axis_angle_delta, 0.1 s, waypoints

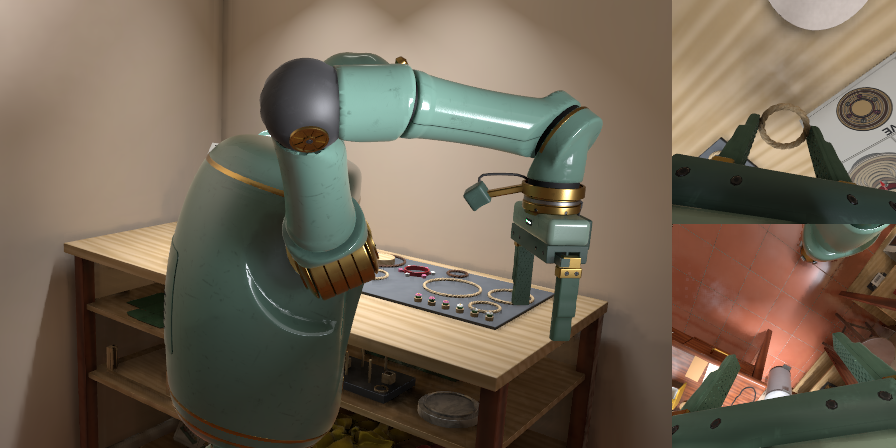R 324 -422 278, 0 0 -100, 0 100 0, 110. L 60 744 101, 0 -1 -100, 15 99 -1, 56. Base. Camera -35 -1240 565, 14 97 -22, 99 -13 5

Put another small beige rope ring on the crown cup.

right position: 0.0 0.0 0.0; rotation: -0.85 -0.16 0.50 0.2
left position: -9.9 2.4 0.1; rotation: 0.91 0.38 0.13 0.7; gripper: 4.6
base: -0.1 0.0 0.0
